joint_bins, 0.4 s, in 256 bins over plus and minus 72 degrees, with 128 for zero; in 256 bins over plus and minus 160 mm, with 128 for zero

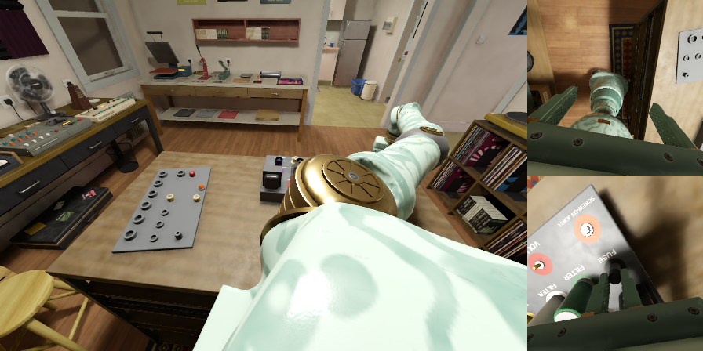R joints 107 129 -99 34 -126 101 -27, -173 -778 102, 0 0 -100, -99 15 0, 18. L joints 135 10 -104 86 164 -107 104, 409 14 376, 0 0 -100, 0 -100 0, 110. Torso joints 379. Base. Head -72 39. Camera 73 -72 548, 24 -74 -62, -95 -31 0

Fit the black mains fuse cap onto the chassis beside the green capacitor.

128 128 129 128 128 128 128 72 128 128 128 128 128 128 128 255 128 128 128 128 128 128
